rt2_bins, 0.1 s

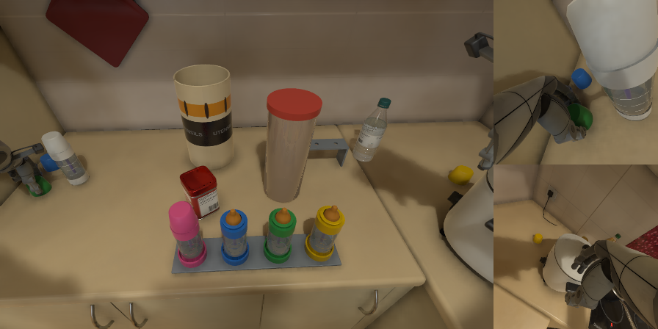R 506 -360 283, 0 0 -100, 26 -97 0, 49, tips 13 18 134, 26 84 135, 7 84 135, -11 44 71. L 514 708 27, 0 0 -100, -64 -76 0, 42, tips 14 -20 134, 26 -78 135, 7 -79 135, -11 -44 67. Base. Head 10 42. Camera 137 15 546, 73 12 -67, 17 -99 0

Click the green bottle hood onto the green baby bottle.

0 128 128 128 128 128 128 134 128 128 128 128 128 128 128 128 128 128 128 128 127 127 135 128 128 128 188 129 127 128 128 128 128 128 128 128 128 128 127 128 128 128 128 128
